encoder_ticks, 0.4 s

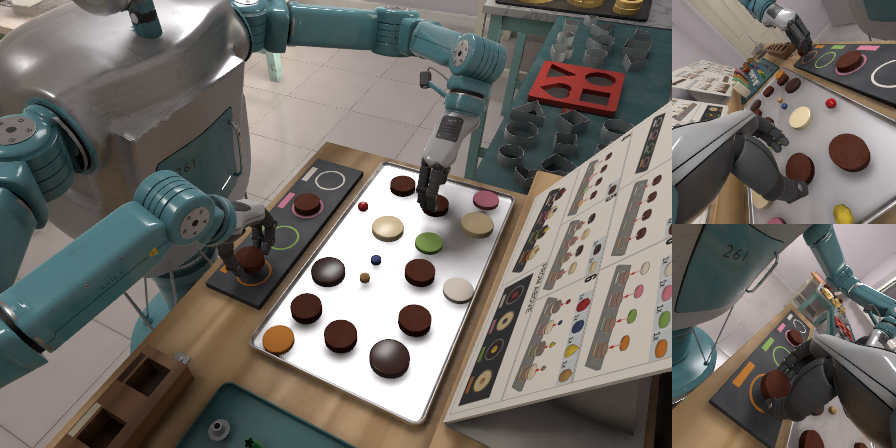R joints 95 62 -77 141 97 -59 -13, 356 -124 850, 0 0 -100, 0 100 0, 39, tips 15 18 125, 21 73 125, 4 72 125. L joints 90 42 -66 90 104 -76 -46, 559 147 847, 1 0 -100, 0 100 0, 58, tips 15 -10 125, 22 -83 125, 4 -83 125. Torso joints 148. Base. Camera 740 -489 1403, -37 61 -70, 88 47 -6
3134,2756,1167,3654,3147,1372,1896,39,15,18,125,21,73,125,4,72,125,3076,2524,1296,3072,3229,1182,1522,58,15,-10,125,22,-83,125,4,-83,125,148,0,0,2048

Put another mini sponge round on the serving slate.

3098,2758,1144,3653,3099,1393,1886,37,15,20,124,21,72,125,4,72,125,3051,2526,1273,3067,3219,1217,1498,58,15,-10,125,22,-83,125,4,-84,125,148,0,0,2048
